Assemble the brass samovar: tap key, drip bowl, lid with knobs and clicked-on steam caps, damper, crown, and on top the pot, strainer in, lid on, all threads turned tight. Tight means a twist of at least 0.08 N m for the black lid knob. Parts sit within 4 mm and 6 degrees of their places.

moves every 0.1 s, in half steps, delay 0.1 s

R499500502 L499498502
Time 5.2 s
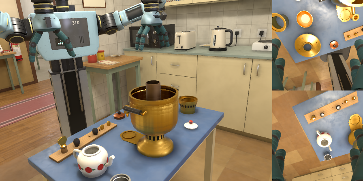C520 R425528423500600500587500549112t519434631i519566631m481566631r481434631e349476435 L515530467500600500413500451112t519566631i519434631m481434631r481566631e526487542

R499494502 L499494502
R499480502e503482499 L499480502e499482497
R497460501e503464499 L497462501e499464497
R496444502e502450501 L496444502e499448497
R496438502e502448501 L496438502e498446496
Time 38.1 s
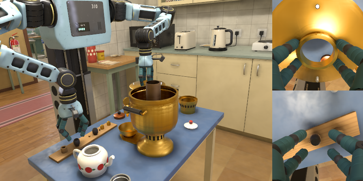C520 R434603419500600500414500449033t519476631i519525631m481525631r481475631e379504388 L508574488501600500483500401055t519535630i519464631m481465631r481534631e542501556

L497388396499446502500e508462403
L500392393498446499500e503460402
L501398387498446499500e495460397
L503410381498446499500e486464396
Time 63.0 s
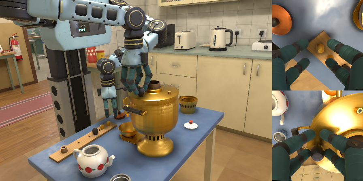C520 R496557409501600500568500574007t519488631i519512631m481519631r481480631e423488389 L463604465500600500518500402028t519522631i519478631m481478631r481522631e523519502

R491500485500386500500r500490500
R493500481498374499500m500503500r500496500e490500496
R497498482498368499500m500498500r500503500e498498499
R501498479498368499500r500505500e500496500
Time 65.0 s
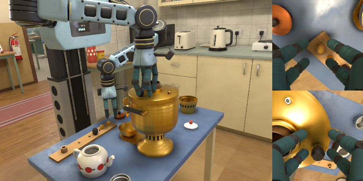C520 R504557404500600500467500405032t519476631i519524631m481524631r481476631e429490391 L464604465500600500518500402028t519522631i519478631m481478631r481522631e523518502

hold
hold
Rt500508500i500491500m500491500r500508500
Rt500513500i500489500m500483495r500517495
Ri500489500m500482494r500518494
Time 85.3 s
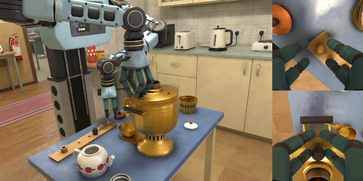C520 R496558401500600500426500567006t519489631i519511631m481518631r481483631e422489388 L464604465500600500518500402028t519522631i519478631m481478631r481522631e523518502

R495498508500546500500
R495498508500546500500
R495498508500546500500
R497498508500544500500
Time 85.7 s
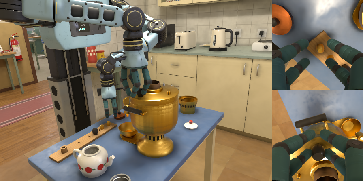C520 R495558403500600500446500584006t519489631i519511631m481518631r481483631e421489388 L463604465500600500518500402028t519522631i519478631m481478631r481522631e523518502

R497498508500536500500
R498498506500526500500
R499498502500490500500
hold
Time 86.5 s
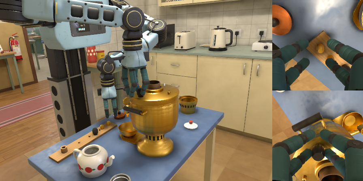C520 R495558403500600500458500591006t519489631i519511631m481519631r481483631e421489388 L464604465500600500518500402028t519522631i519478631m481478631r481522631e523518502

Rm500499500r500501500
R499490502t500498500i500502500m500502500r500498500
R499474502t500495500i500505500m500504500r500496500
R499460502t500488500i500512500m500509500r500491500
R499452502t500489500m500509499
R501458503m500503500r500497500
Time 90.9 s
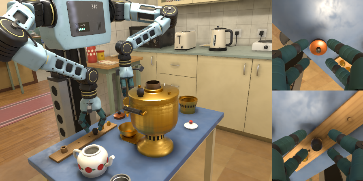C520 R449607438500600500402500482033t519475631i519525631m481525631r481475631e409510387 L483589490500600500518500402028t519522631i519478631m481478631r481522631e541503529

R502530501
R499518502
hold
hold
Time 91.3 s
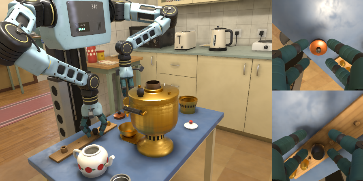C520 R449612438500600500402500483033t519475631i519525631m481525631r481475631e410513389 L483589490500600500518500402028t519522631i519478631m481478631r481522631e541503529

hold
Rt500509500i500492500m500492500r500508500
Rt500514500i500490501m500483496r500517496
Ri500489500m500481494r500518494
Ri500491500m500482493r500518493
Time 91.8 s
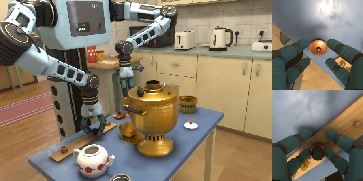C520 R449613438500600500402500483016t519485632i519518632m481518631r481482631e410514389 L483589490500600500518500402028t519522631i519478631m481478631r481522631e541503529

Rm500482493r500518493
Rr500518493
hold
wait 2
R499476502500498500500
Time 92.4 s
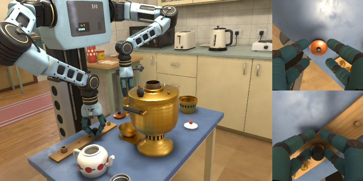C520 R449613438500600500402500483005t519489631i519511631m481518631r481483630e410514389 L483589490500600500518500402028t519522631i519478631m481478631r481522631e541503529

R503448502500490500500e501468491
R518416505500466500500e513444487
R537394509500438500500
R554384513499410502500
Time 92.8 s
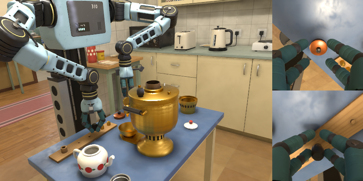C520 R450605438501600500403501476005t519489631i519511631m481518631r481483630e410509387 L483589490500600500518500402028t519522631i519478631m481478631r481522631e541503529

R565384513499392502500
R573386511499382502500
R578388512500378500500
R583390511500376500500e553420522
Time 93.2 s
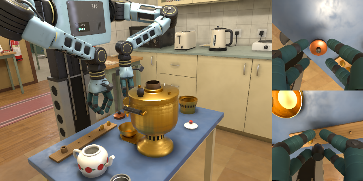C520 R460586440500600500432500427005t519489631i519511631m481518631r481483630e418495387 L483589490500600500518500402028t519522631i519478631m481478631r481522631e541503529

R588392511500376500500e550428525
R594396508500376500500
R600402507502378501500
R606412506502378501500
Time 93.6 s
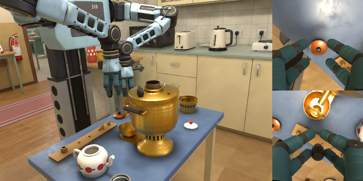C520 R476567441500600500499500400005t519489631i519511631m481518631r481483630e427483390 L483589490500600500518500402028t519522631i519478631m481478631r481522631e541503529

R612422503500378500500
R617434499501376498500
R620446494501378498500
R617460487501382498500
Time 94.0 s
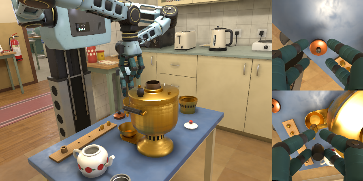C520 R495553441499600500566500425005t519489631i519511631m481518631r481483630e436479396 L483589490500600500518500402028t519522631i519478631m481478631r481522631e541503529

R613474482501388498500
R600488481499402497500
R582500483499420497500
R554516487499446497500
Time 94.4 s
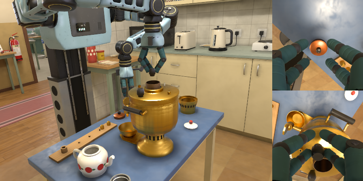C520 R515548438499600501598501482005t519489631i519511631m481518631r481483630e447482405 L483589491500600500518500402028t519522631i519478631m481478631r481522631e541503529

R529526492498468496500
R510524495
hold
hold
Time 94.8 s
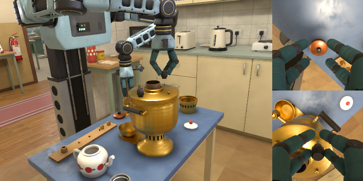C520 R522551437499600500600501507005t519489631i519511631m481518631r481483630e451485409 L483589491500600500518500402028t519522631i519478631m481478631r481522631e541503529

hold
R497500501
hold
hold
hold
R496500500
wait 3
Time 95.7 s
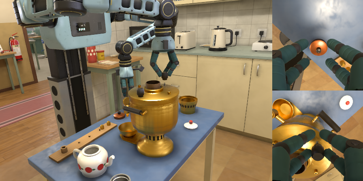C520 R522552436500600500600500507005t519489631i519511631m481518631r481483630e451485409 L483589491500600500518500402028t519522631i519478631m481478631r481522631e541503529

R496500500
R496504500
R495508497
R497510498
R497512498e503502502
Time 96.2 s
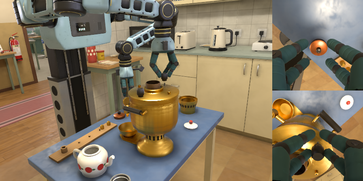C520 R522553436500600500600500507005t519489631i519511631m481518631r481483630e451486408 L483589491500600500518500402028t519522631i519478631m481478631r481522631e541503529

R497512501e502498504
R497512501e502500504
R497512501e503510502
R497512501e502510501
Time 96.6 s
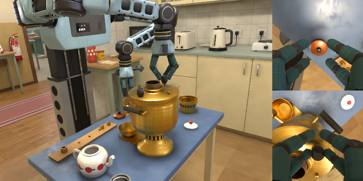C520 R522555436500600500600500507005t519489631i519511631m481518631r481483630e451486409 L483589491500600500518500402028t519522631i519478631m481478631r481522631e541503529

R497512501
R497512501
R497510501
R497498501
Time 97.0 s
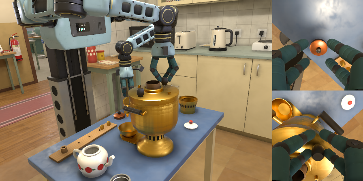C520 R522557436500600500600500507005t519489631i519511631m481518631r481483630e451487409 L483589491500600500518500402028t519522631i519478631m481478631r481522631e541503529

hold
hold
hold
hold
hold
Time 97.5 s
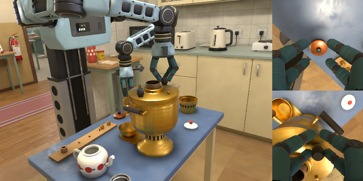C520 R522557436500600500600500507005t519489631i519511631m481518631r481483630e451487409 L483589491500600500518500402028t519522631i519478631m481478631r481522631e541503529

R502498501502528501500
R507498500502558501500
R513500499500590500500
R515500495500610500500
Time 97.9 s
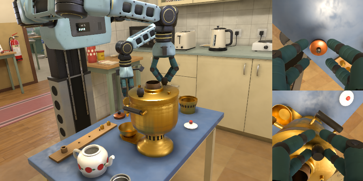C520 R523557436500600500599501487005t519489631i519511631m481518631r481483630e452487409 L483589491500600500518500402028t519522631i519478631m481478631r481522631e541503529

R515500491500622500500
R515500488500626500500
R512500484498626499500
R509500482498626499500
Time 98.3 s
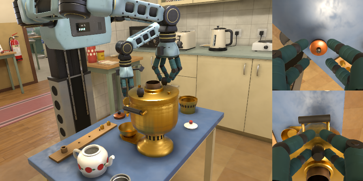C520 R526557434499600501566501425005t519489631i519511631m481518631r481483630e454487412 L483589491500600500518500402028t519522631i519478631m481478631r481522631e541503529

R506500480498626499500
R501500479500626500500
R497500479500626500500e500488500
R494500480498626499500e498490496
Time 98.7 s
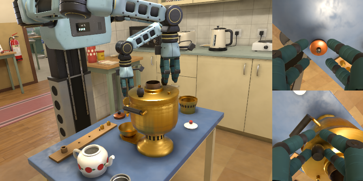C520 R527557431499600501497501400005t519489631i519511631m481518631r481483630e454487412 L483589491500600500518500402028t519522631i519478631m481478631r481522631e541503529

R490500482498626499500e493486493
R487500482500622500500
R485500486500608500500
R488500490499588502500
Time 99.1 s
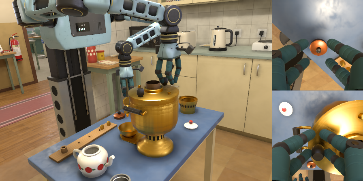C520 R526557428500600501431501428005t519489631i519511631m481518631r481483630e453485411 L483589491500600500518500402028t519522631i519478631m481478631r481522631e541503529

R490500494499556502500
R495500497500528500500
hold
hold
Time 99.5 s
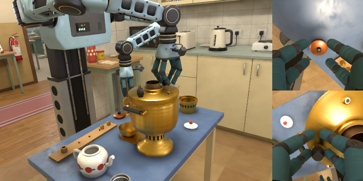C520 R525557427500600501411500454005t519489631i519511631m481518631r481483630e452484410 L483589491500600500518500402028t519522631i519478631m481478631r481522631e541503529

hold
Rm500486495r500513495
Rm500495499r500505499
Rt500499500i500501500m500501500r500499500
Rt500496500i500504500m500503500r500497500
R497500501t500494500i500506500m500505500r500495500
Rt500488500i500513500m500510500r500489500
Ri500510500m500508500r500492500
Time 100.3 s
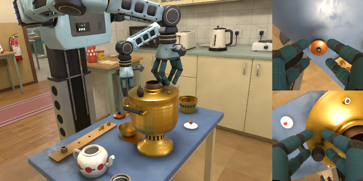C520 R525557426500600501411500454014t519484631i519515631m481522631r481479631e452484410 L483589491500600500518500402028t519522631i519478631m481478631r481522631e541503529

Rm500502500r500498500
Rm500496500r500503501
hold
R496498502m500497500r500502500
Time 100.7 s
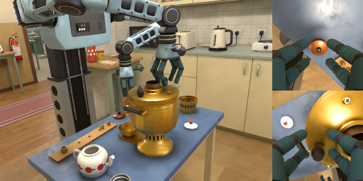C520 R525557427500600501411500454031t519476631i519523631m481526631r481475631e452484410 L483589491500600500518500402028t519522631i519478631m481478631r481522631e541503529

R489498517
R481498530
R473500542
R471500546500494500500
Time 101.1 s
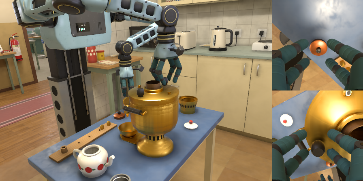C520 R523557430500600500411500454031t519476631i519523631m481524631r481476631e452483409 L483589491500600500518500402028t519522631i519478631m481478631r481522631e541503529

R477500533500480500500
R485498516500466500500
R490498501500458500500
R492500495500454500500
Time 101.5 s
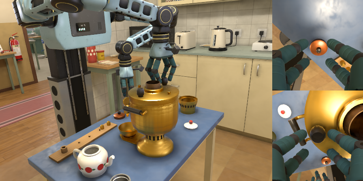C520 R520557435500600500418500443031t519476631i519523631m481524631r481476631e451482408 L483589491500600500518500402028t519522631i519478631m481478631r481522631e541503529

R492500495502452501500
R492500495502452501500
R492498495500452500500
R493498496500452500500
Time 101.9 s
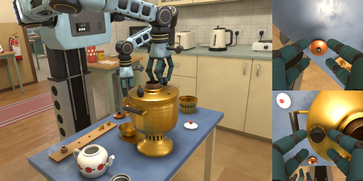C520 R519557434500600501437500422031t519476631i519523631m481524631r481476631e450483407 L483589491500600500518500402028t519522631i519478631m481478631r481522631e541503529

R493498496500456500500
R493500496500464500500
R495500497500476500500
hold
